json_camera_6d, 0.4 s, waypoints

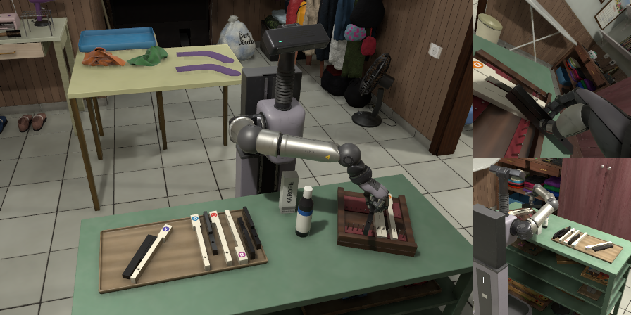R 420 152 1260, 4 79 61, 88 26 -40, 8, tips 13 28 104, 20 48 106, 5 49 105, -8 36 47. Base. Camera 945, 2 -83 -55
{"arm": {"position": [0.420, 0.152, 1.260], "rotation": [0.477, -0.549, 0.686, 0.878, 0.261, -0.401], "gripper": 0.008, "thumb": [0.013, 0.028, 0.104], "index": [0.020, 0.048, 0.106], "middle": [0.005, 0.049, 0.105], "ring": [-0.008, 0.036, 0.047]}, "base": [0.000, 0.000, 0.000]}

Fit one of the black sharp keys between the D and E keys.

{"arm": {"position": [0.490, 0.149, 1.305], "rotation": [0.259, -0.609, 0.750, 0.965, 0.130, -0.228], "gripper": 0.000, "thumb": [0.015, 0.043, 0.099], "index": [0.018, 0.038, 0.102], "middle": [0.005, 0.042, 0.102], "ring": [-0.008, 0.036, 0.047]}, "base": [0.000, 0.000, 0.000]}
